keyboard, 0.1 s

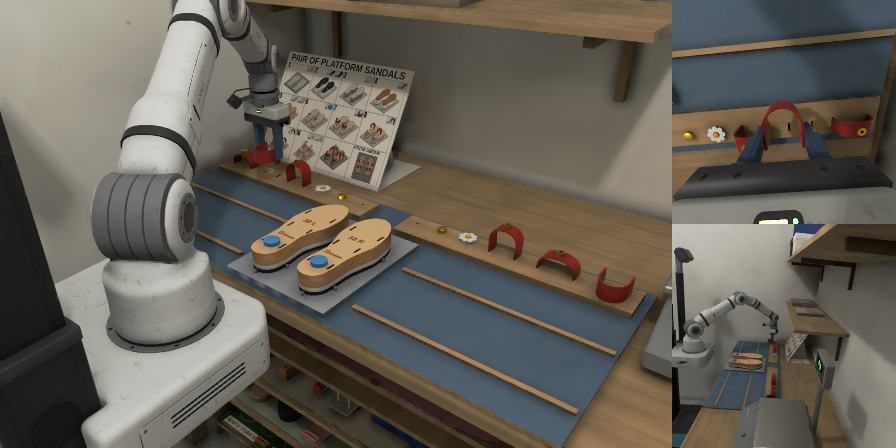R -179 529 1360, 0 100 0, -76 0 65, 50. Base. Camera 1390, -2 48 88, 100 3 0

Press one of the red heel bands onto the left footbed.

> d3 r2 s22 x9
